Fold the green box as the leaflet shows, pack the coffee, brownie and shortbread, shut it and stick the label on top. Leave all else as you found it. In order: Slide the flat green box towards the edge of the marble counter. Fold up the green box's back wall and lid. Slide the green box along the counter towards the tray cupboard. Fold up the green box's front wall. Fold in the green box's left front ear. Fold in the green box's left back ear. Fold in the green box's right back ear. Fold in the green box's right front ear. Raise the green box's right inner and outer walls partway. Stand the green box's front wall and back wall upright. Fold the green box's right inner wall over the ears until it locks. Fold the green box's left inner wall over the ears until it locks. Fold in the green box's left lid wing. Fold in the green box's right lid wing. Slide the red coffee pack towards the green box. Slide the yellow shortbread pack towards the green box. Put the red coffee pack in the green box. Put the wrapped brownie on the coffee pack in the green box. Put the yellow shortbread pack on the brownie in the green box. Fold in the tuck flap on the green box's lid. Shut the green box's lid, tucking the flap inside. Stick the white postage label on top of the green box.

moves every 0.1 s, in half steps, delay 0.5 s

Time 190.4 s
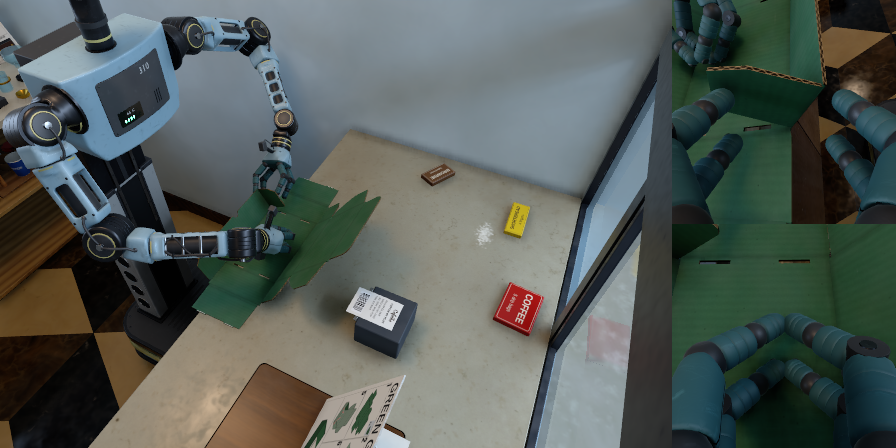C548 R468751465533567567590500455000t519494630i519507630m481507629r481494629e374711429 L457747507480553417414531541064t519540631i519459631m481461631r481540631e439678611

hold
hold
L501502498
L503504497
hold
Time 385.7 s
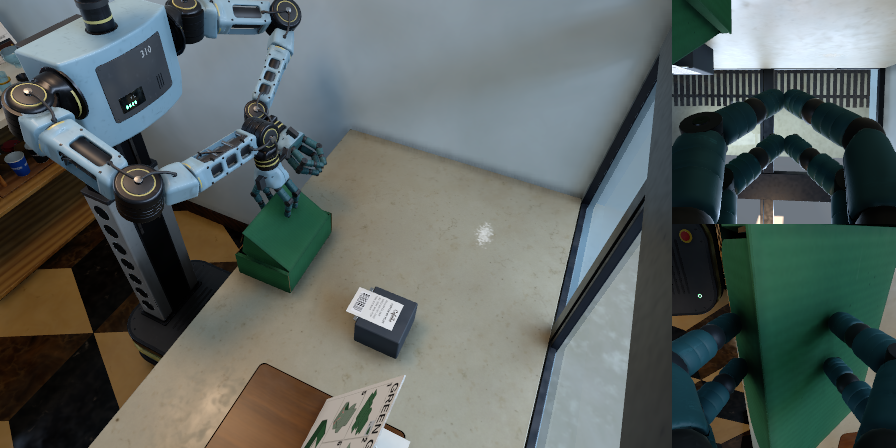C548 R467724470512599494588487455056t519465631i519537632m481538631r481465631e407666418 L493716499578543454551500586000t519506630i519493631m481494630r481507630e465654588

hold
Rm500497500
Ri500497500r500504500
R498502499499500497500t500500501i500501500m500501500r500501500
R493512501495500491500t500499500i500502500m500502500r500499500
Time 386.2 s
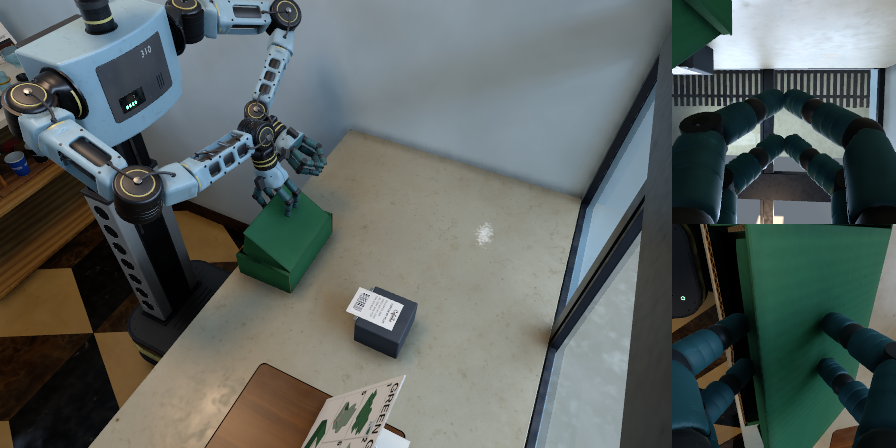C548 R468725469518598491587480456046t519470630i519533631m481533630r481471631e407666418 L493716499578543454551500586000t519506630i519493631m481494630r481507630e465654588

R488524503491500481500t500499500i500503500m500503500r500499500
R485532504487500475500r500499500
R485532504486500472500t500503500i500496500m500497501r500504500
R487526505488500477500t500504499i500493499m500494500r500507499
R492518503492500483500t500503500i500495500m500496500r500505500e497504501
R496512500t500501500i500499500m500499500r500501500
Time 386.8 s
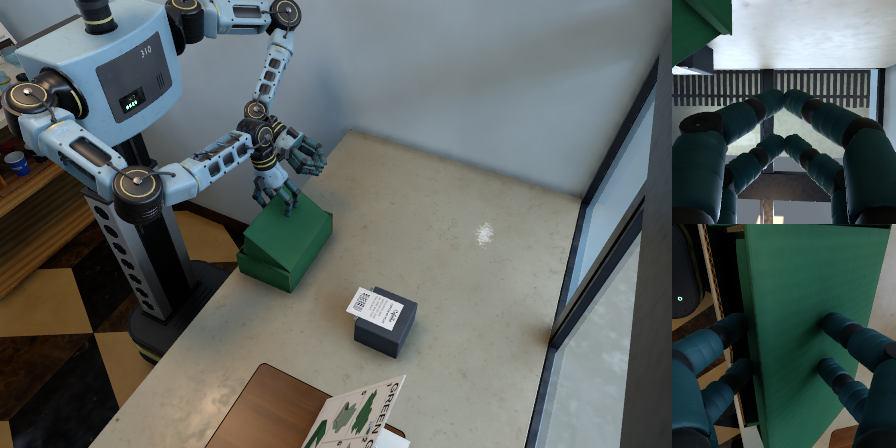C548 R468725469520598490587478456048t519469631i519534631m481534630r481470631e406666417 L493716499578543454551500586000t519506630i519493631m481494630r481507630e465654588

Rt500498500i500502500m500502499r500497500
R496504500503500503500t500496500i500505500m500504500r500495500
R493504501506500511500t500494500i500506500m500506500r500494500
R492504503507500514500t500482500i500516500m500515500r500482500 Li500504498
R489504504509500515500t500483500i500513500r500483500
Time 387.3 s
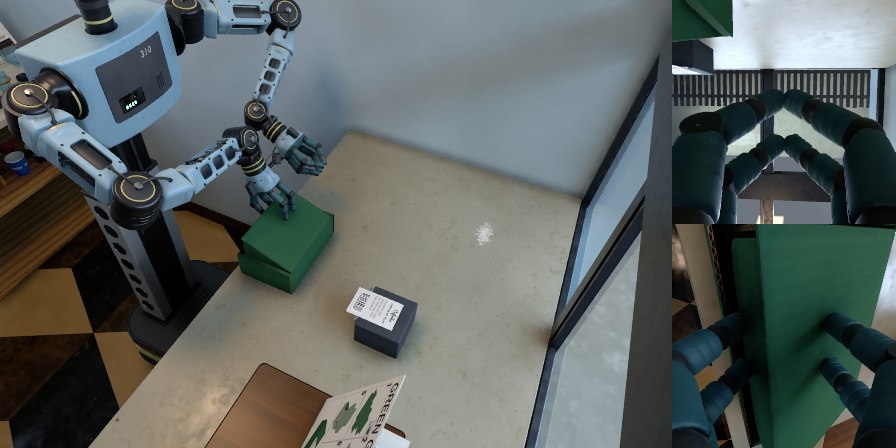C548 R466731470536592482582460458049t519469631i519535631m481535631r481469631e405669417 L493716499578543454551500586000t519506630i519493631m481494630r481507630e465654588

R489504504509500515500t500490500i500511500m500511500r500489500
R488502503509500515500t500499500i500502500m500502500r500497500
R488502503509498515500i500499500m500499500
R487502505507500514500i500497500m500497500r500501500
R487504505507500514500i500495500m500495501
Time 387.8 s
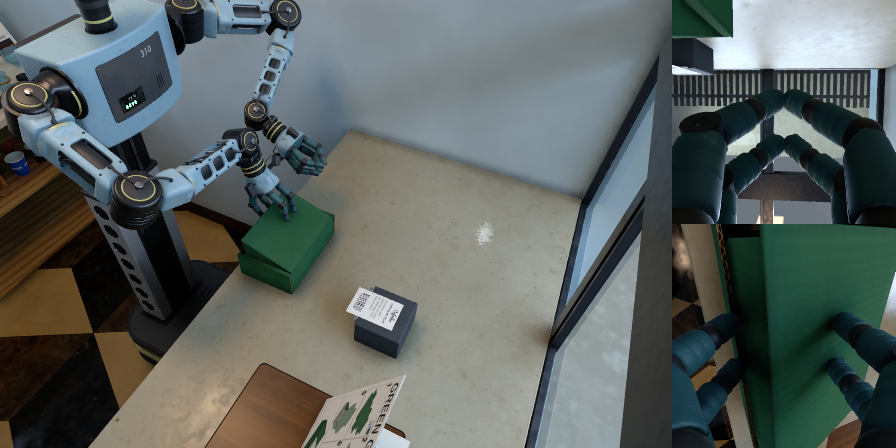C548 R466732470533593483583463458066t519460631i519543631m481542631r481460631e405669417 L493716499577543454551500586000t519506630i519493630m481494630r481507630e465654588

R484504506506500511500i500495500
R487504505503500508500i500495500m500494501
Ri500495501
hold
Rm500494501 Li500503499
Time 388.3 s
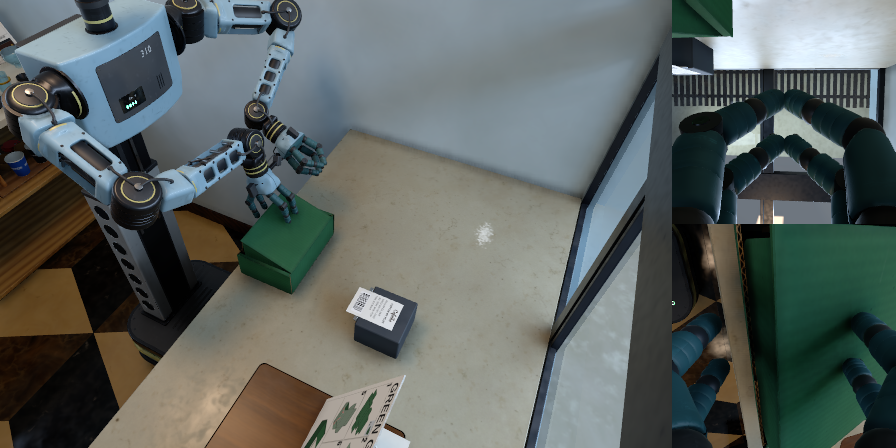C548 R464733471523597489586475456085t519451631i519553631m481553631r481450631e405670417 L493716499577543454551500586000t519506630i519493630m481494630r481507630e465654588

hold
Ri500496500m500495500
R496500498505498509500
R496500498511498520500
R496504500513498525500
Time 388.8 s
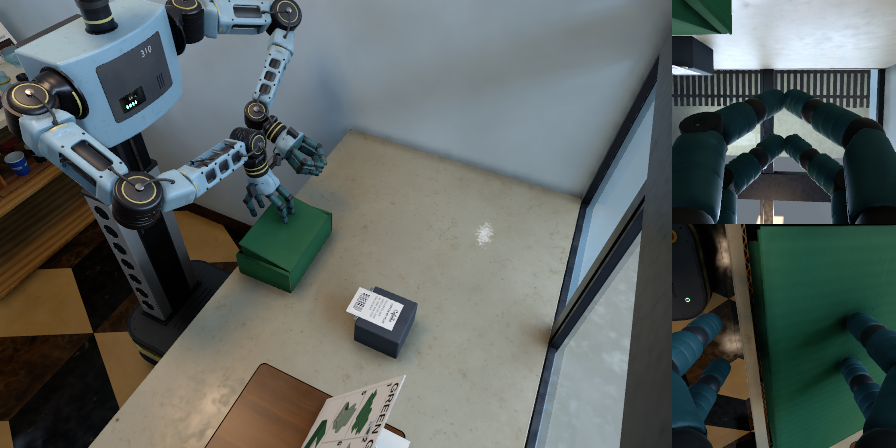C548 R462733473518598491587480456082t519451631i519550631m481550631r481451631e405670418 L493716499577543454551500586000t519506630i519493630m481494630r481507630e465654588

R496512500
R496520500i500498501
R493526501i500499501m500498501
R494524499
R496516500m500500501
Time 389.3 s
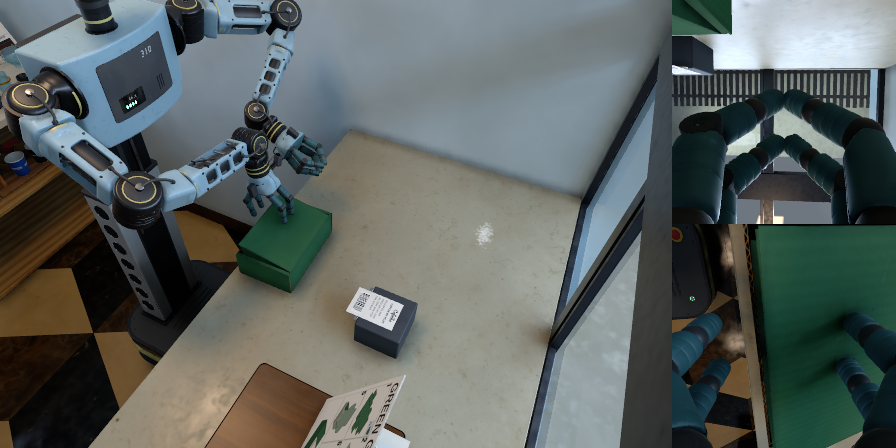C548 R462734472514599493588485456080t519451631i519548631m481548631r481451631e405670418 L493716499578543454551500586000t519506630i519493630m481494630r481507630e465654588

R496500498i500499500
R498478499i500499500e506486496
R499454497500500496500m500499500
R498432499494500484500i500501500m500501500
R496436500490500478500m500502499
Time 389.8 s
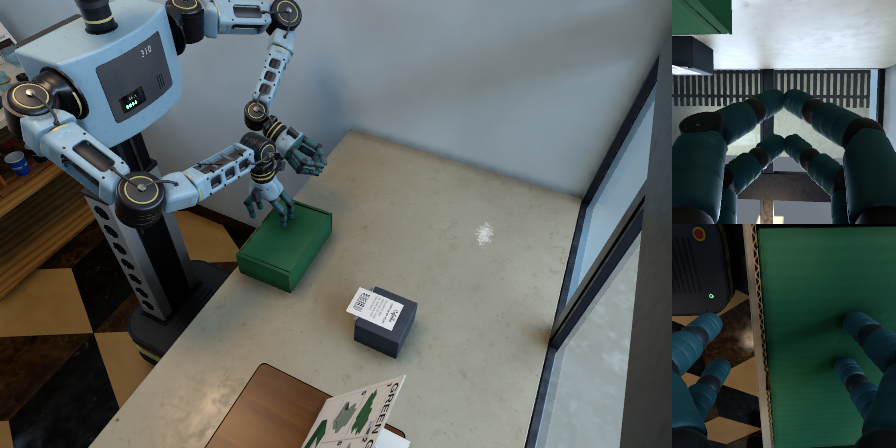C548 R461737473506600497589493456081t519451631i519548631m481547631r481451631e405672420 L493716499578543454551500586000t519506630i519493630m481494630r481507630e465654588

hold
R496482500
hold
hold
hold
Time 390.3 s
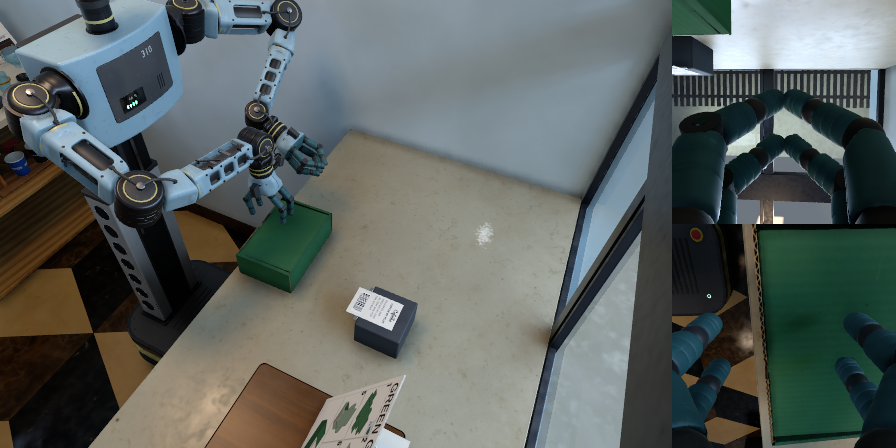C548 R461732473509599496589490456081t519451631i519548631m481547632r481451631e405669418 L493716498577543454551500586000t519506630i519493630m481494630r481507630e465654588

hold
hold
R496502498 L496502500
R496514498e503512499 L498514499e500514500
R498532499e503530499 L498530499e500532500
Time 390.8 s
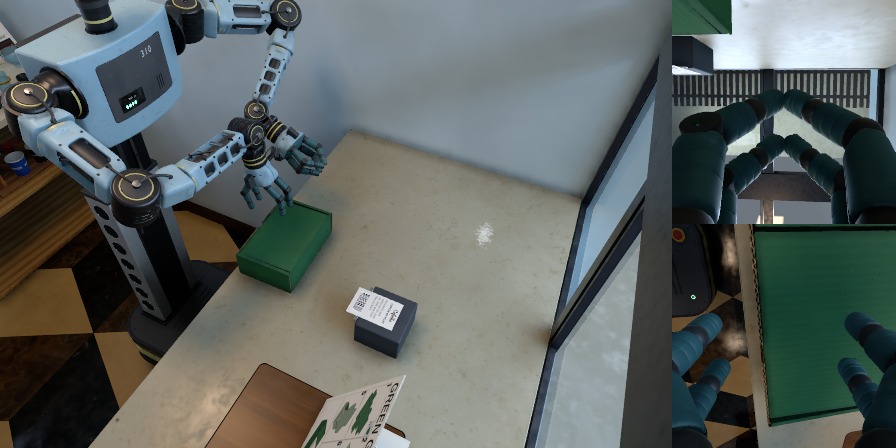C548 R461727473516598492588482457081t519451631i519549631m481549631r481451631e405667417 L493716499577543454551500586000t519506630i519493630m481494630r481507630e465654588

R498548499e502548501 L498548499e500550500
R498562499e499558502 L498562499e502558496
R498562499e499558502 L498564499i500504499e502558496
R496560498e499558502 L496560498e502558496
R496556498e500556500 L496554498e501556498
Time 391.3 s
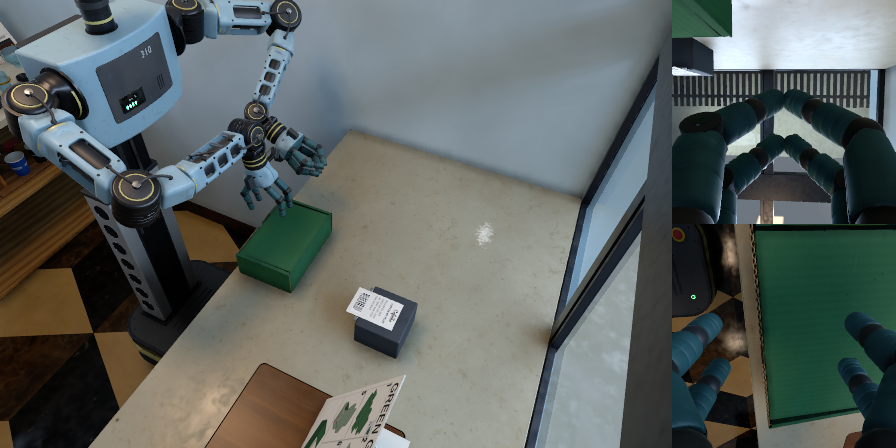C548 R461728473516598492588482457081t519451631i519549631m481549631r481451631e405668417 L493718499577543454551500586000t519506630i519493630m481494630r481507630e465654588

R496558500e500558500 L496554498i500504498e500556500
R499572497m500497501e500562504 L501556498e500556500
R505580493i500493502m500493502e500562504 L506554496e499552502
R511506496501500503500t500499500i500489503m500489504r500499500e501512498 L511502496e499510508
R516500494502500505500i500484505m500484506e499488502 Le499482502
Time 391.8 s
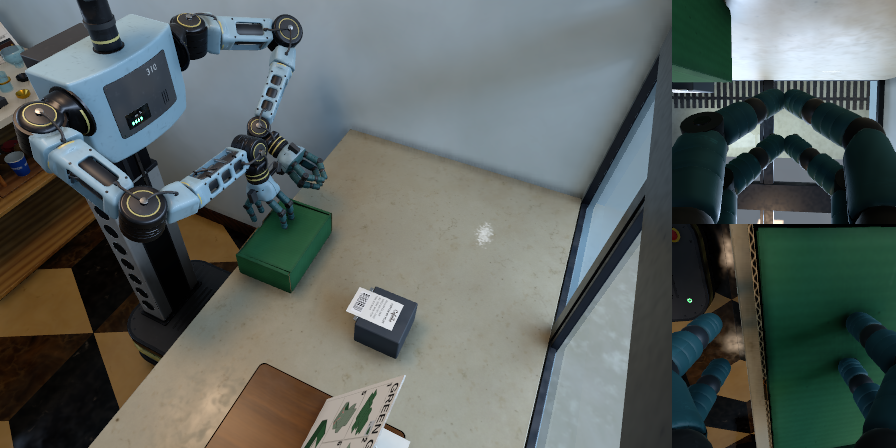C548 R461739473517598492588481457083t519451631i519551631m481551631r481451631e405679417 L493730499578543454551500586000t519506630i519493631m481494630r481507630e465666587

Ri500482505m500481506
Ri500487503m500486504
hold
Rm500490502
R497522501i500492501e499514502 L500508500e500508500
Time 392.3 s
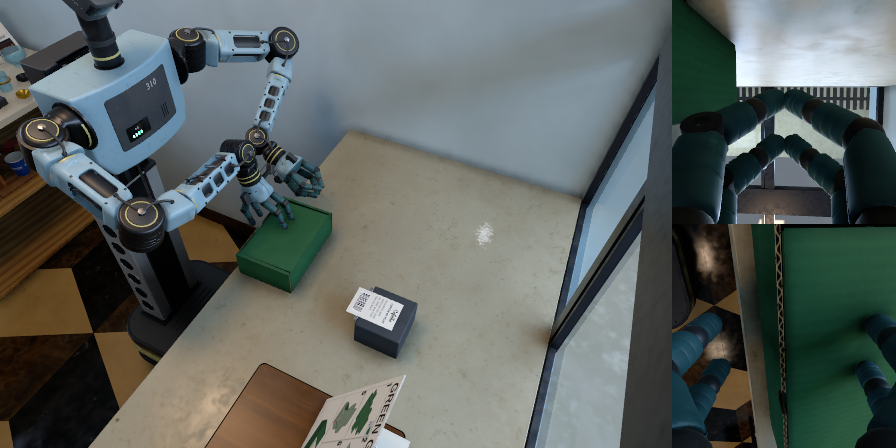C548 R460742474527595488585470457091t519450631i519558629m481558629r481450631e405687415 L492737499578543454551500586000t519506630i519494630m481494630r481507630e465676587

R497536501m500489501e499528502 L500522500i500503499e500522500
R497552501e499542502 L500536500e500536500
R498560499m500487501e497548501 L502540501e499540502
R502560496m500484502e497540503 L505532498e501532503
Ri500485503m500480503 Li500503498e500516500
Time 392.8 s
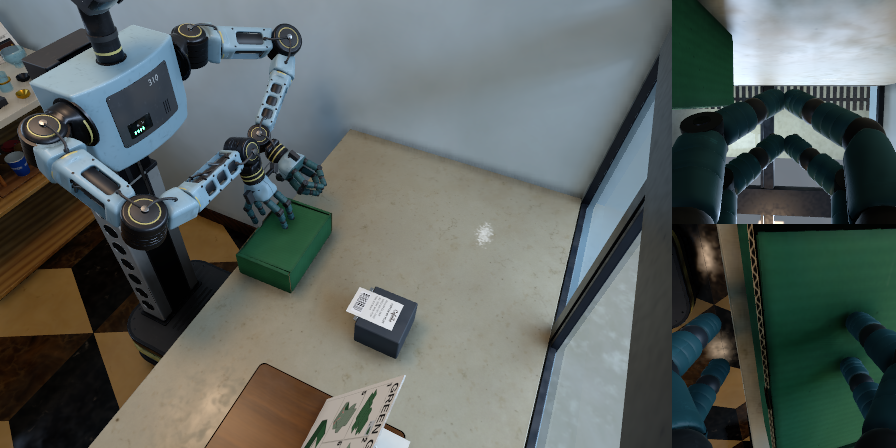C548 R461740473526596488585471456083t519450631i519550632m481551632r481450631e406684416 L493736498578543454551500586000t519506630i519494630m481494630r481507630e465673587

R511504496501500503500t500499500r500499500e500498500 L510500498e499496502
R511502496i500481504m500476504
Ri500481503m500476504
Ri500486502m500480502
hold
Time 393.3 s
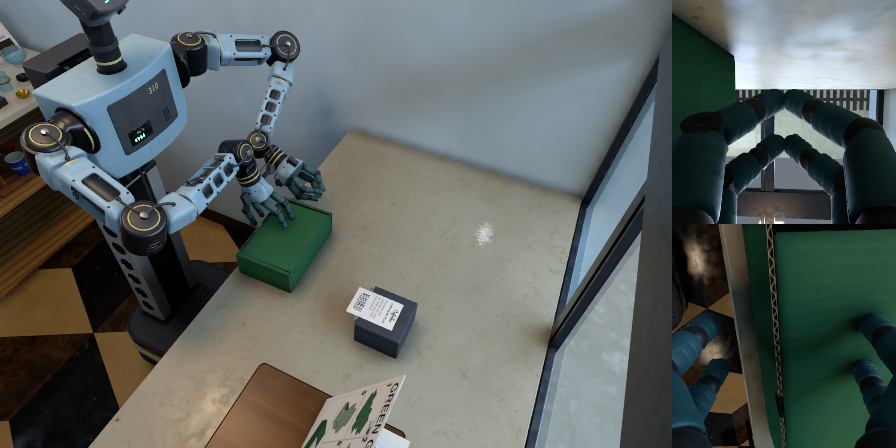C548 R460743474531594487583466456091t519450631i519558629m481560629r481450631e406689415 L491741499578543454551500586000t519506630i519493631m481494630r481507630e465679587

Ri500490501m500484501 L497500501
Ri500491501m500485501
Ri500492501
Rm500486501
Ri500493501
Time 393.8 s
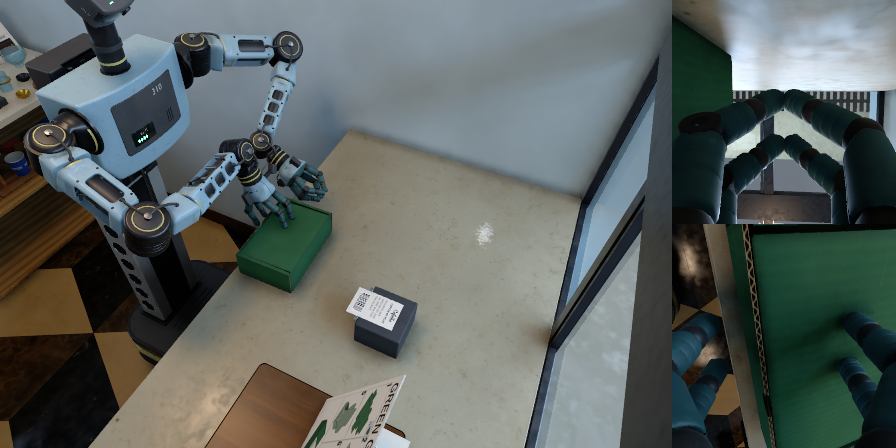C548 R462741473533593485582464456082t519449631i519547632m481549632r481449631e406688415 L493741498578543454551500586000t519506630i519493630m481494630r481507630e465678588

R497510503t500501500i500496500m500493501r500501500 L500494500
R497486501t500505500i500494500m500492500r500507500 L499474502i500504499
R499454502t500509500i500487500m500486500r500514500 L501452503
R500416500t500512500i500482499m500481499r500518500 L499436502
R505394489503498499500t500505500i500498499m500498499r500504500 L498430504
R529412449511492490500t500512500i500491500m500492500r500510500 L497428503
R554444406519486478500t500512500i500488500m500488500r500512500e441480420 L497430501
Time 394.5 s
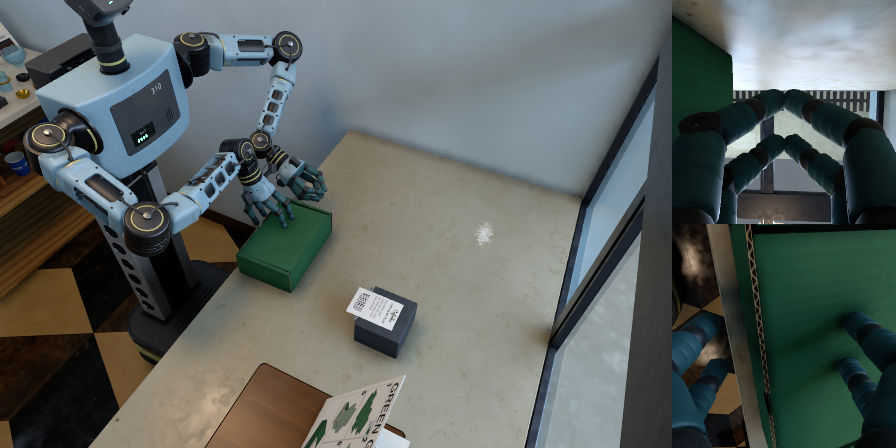C548 R462741473533593486583465456082t519449631i519548632m481549632r481450631e406688415 L493741499578543454551500586000t519506630i519493630m481494630r481507630e465678588

R571472369523484467500t500512500i500488500m500488500e412494402 L500430500
R576482357522486455500t500502499i500497499m500497499r500503499 L501434498
R580490358512492448500t500508498i500489497m500490497r500511497 L498454499
R583498366498502445500t500505500i500497500m500497500r500503500 L497476501
R591516374481510448500t500507499i500490498m500490498r500511498
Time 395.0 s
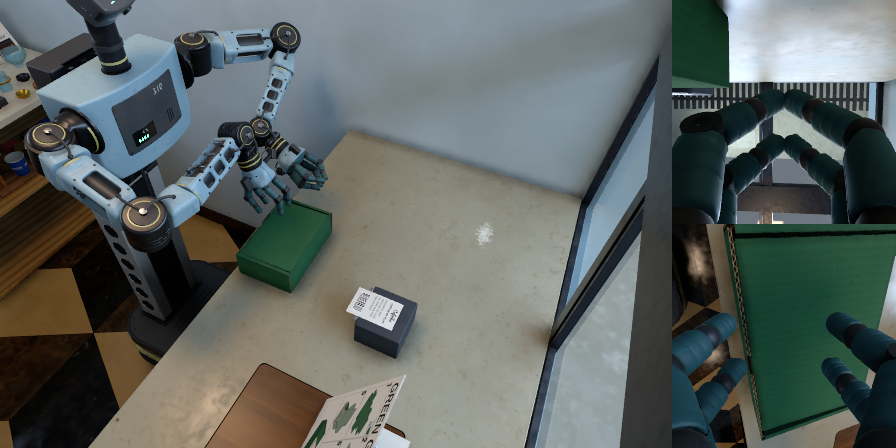C548 R464726472532594489584466457057t519462631i519536631m481536631r481464632e406683412 L493729500577543454551500586000t519506630i519493631m481494630r481507630e463673593

R596532381468518453500t500499501i500501501m500501501r500499501
R596550387459522460500t500499501i500503501e518530523
R591566392452524466500e533536539
R583582397448524469500e540546553
R567586407449522473500e543548561
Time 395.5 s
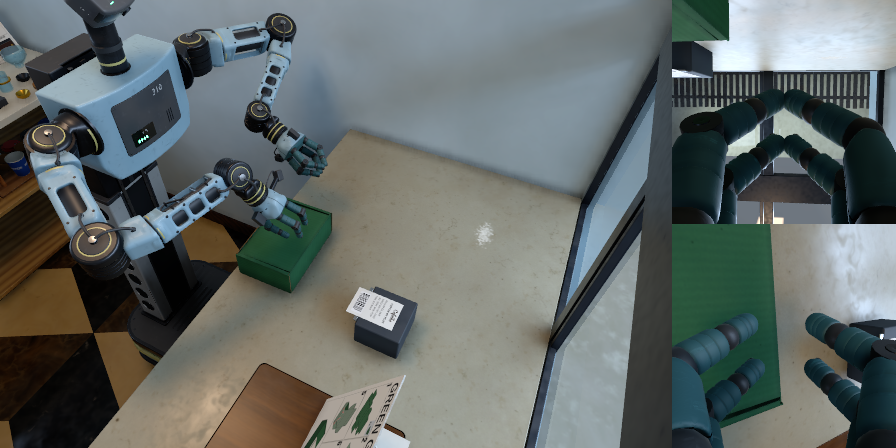C548 R481722444559581503574448458028t519476630i519521630m481522630r481478630e389683396 L493717499577543454551500586000t519506630i519493631m481494630r481507630e461669597

R542564440462514481500r500499500e531538549
R517534470
hold
hold
hold
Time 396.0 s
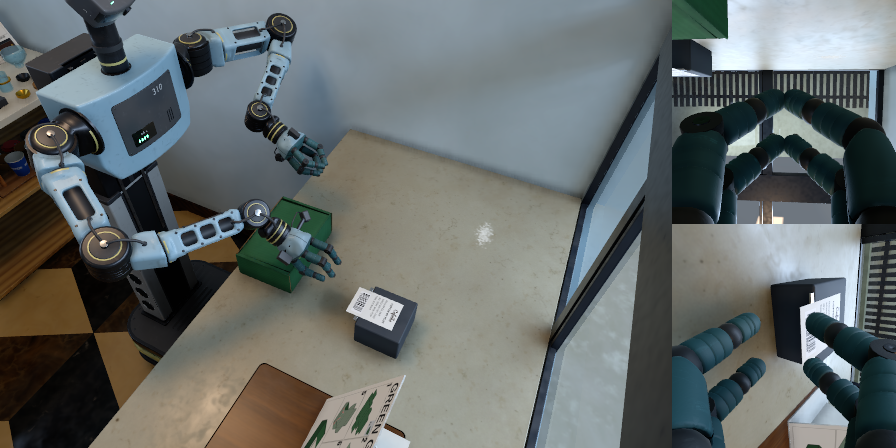C548 R502732419577558474550420468029t519477631i519522631m481523631r481478631e391690400 L494717499578543454551500586000t519506630i519493631m481494630r481507630e461669597

hold
hold
R499500502 L497498501
R501500503500502500500 L495498502
hold
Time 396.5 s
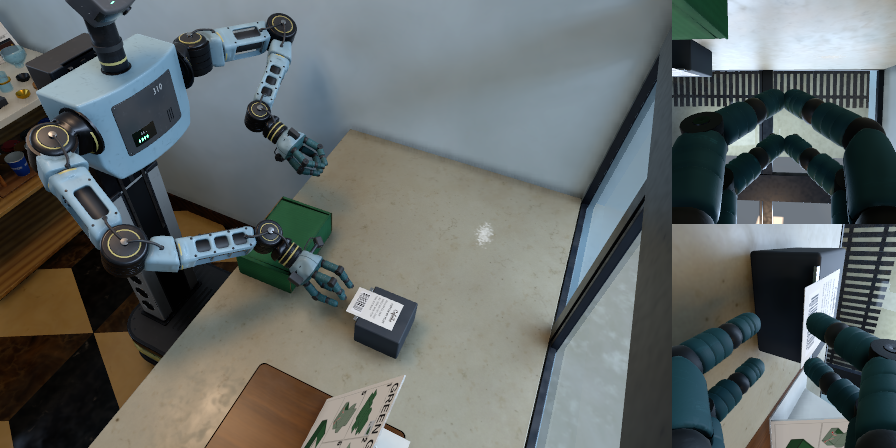C548 R507740411579547461542412479030t519477631i519523631m481523631r481477631e394695406 L493717500578543454551500586000t519506630i519493631m481494630r481507630e461669597

hold
hold
R501502498
R517512490
R534522482t500506500i500495500m500496500r500505500 Li500503498
R542520479
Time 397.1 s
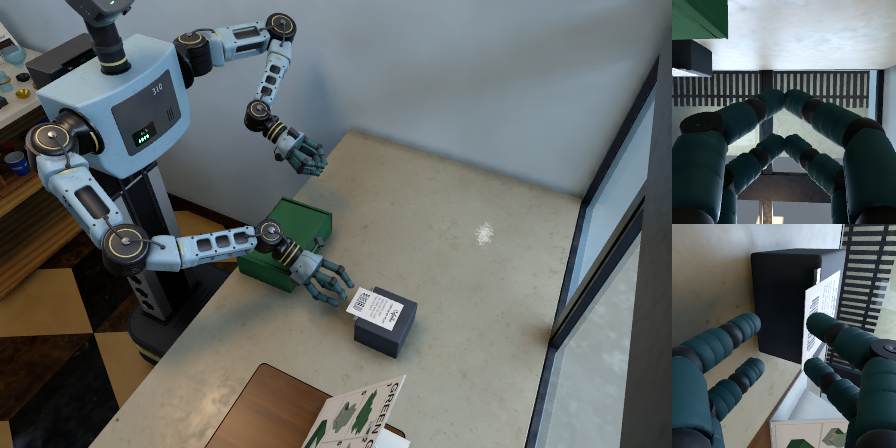C548 R508740411579547460542412479030t519477631i519523631m481523631r481477631e395695406 L493717500578543454551500586000t519506630i519493631m481494630r481507630e461669597

R539514482t500506500i500495500m500496500r500505500
R529510484t500502499i500496499r500502499 Li500503499
R521508487t500504498i500490497m500491498r500507498
Rm500491497r500506497 L502500496
Rr500505498
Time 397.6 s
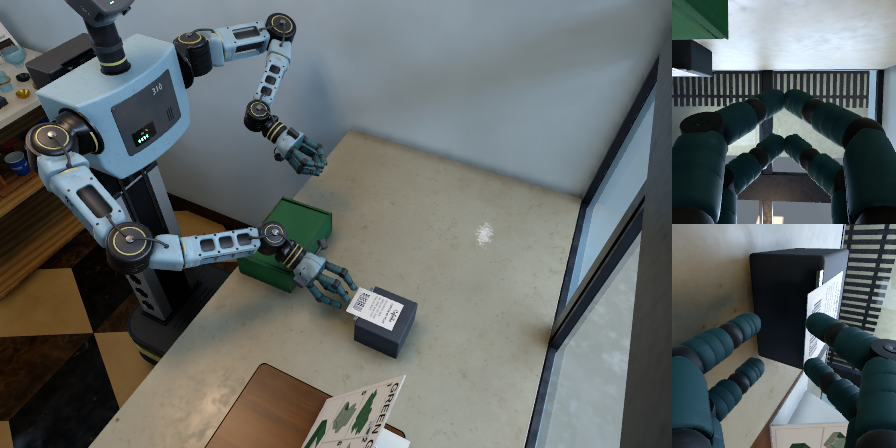C548 R511742410579547460542412479027t519478631i519522631m481522631r481478631e397695409 L493717500578543454551500586000t519506630i519493630m481494630r481507630e461669597

R502512495
Rm500494499
hold
Li500504499
hold
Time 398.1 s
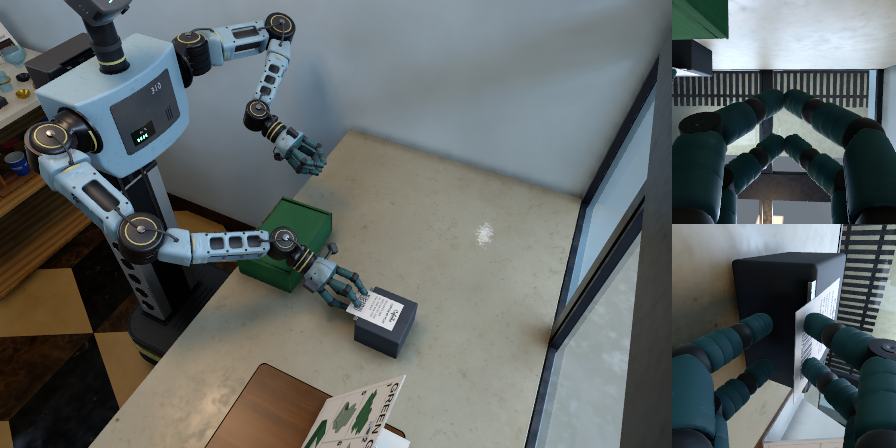C548 R516742407579546460541411479017t519486630i519520630m481520630r481486630e401695414 L493717500578543454551500586000t519506630i519493630m481494630r481507630e461669597

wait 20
Li500503498
hold
hold
Lm500503499
hold
hold
hold
hold
hold
hold
hold
hold
Lm500503498
hold
hold
hold
Lm500503499
hold
hold
hold
hold
hold
hold
R500506496499500497500
R499496497495500491500 Li500504499
R496482498490500483500
R492464499487500475500
R485442504485500469500t500502500i500494499m500495499r500502500
R475422511485500469500t500503500i500495499m500495499r500503500e473500471
